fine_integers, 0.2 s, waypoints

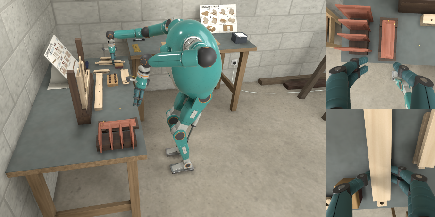R 507 -517 780, 0 0 -100, -4 -100 0, 34, tips 0 -26 144, 12 26 146, -12 25 146. L 399 398 955, 29 1 -96, 0 -100 -1, 56, tips 0 37 146, 12 -36 147, -12 -36 146. Base. Camera 484 1562 1703, -16 -80 -57, -98 19 1
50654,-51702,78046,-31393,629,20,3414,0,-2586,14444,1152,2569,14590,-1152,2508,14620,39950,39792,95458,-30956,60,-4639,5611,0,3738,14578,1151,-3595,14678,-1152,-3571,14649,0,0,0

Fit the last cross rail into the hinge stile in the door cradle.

50657,-51692,78078,-31394,628,16,1828,0,99,13399,1151,358,13887,-1152,199,13810,39941,39797,95459,-30960,57,-4637,5591,0,3739,14583,1152,-3659,14682,-1151,-3634,14654,0,-1,0
